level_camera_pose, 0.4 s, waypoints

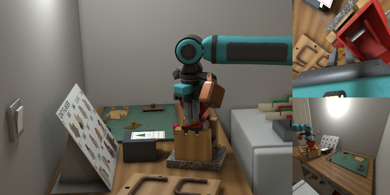R 123 454 1467, 0 100 1, 76 0 65, 22. Base. Camera 616, -1 25 97, 100 5 0
R531614617500600501576500565022 B500500500

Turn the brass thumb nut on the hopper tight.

R531614617500600501580500560012
